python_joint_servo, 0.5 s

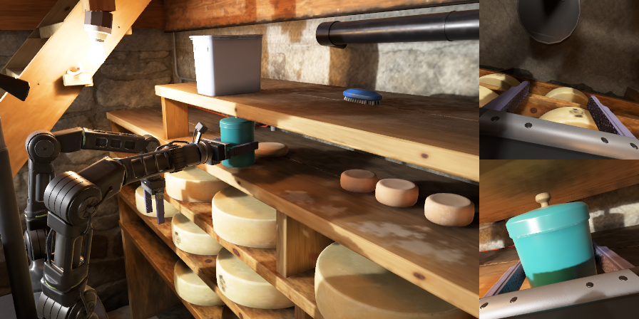R joints -33 0 -6 105 -124 19 -73, 646 -72 1430, 98 21 -1, 21 -98 0, 110. L joints -88 18 -87 103 -2 76 2, 434 198 1138, 0 0 -100, 0 100 0, 110. Torso joints 590. Camera -40 -1211 1751, 49 83 -27, 86 -52 -3
right.servo_j([-0.577, 0.002, -0.107, 1.837, -2.164, 0.325, -1.271])
right.gripper.move(0.110)
left.servo_j([-1.542, 0.308, -1.512, 1.803, -0.044, 1.333, 0.041])
left.gripper.move(0.110)
torso.move(0.590)

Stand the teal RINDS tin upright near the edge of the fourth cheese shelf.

right.servo_j([-0.576, 0.002, -0.107, 1.838, -2.165, 0.325, -1.270])
right.gripper.move(0.068)
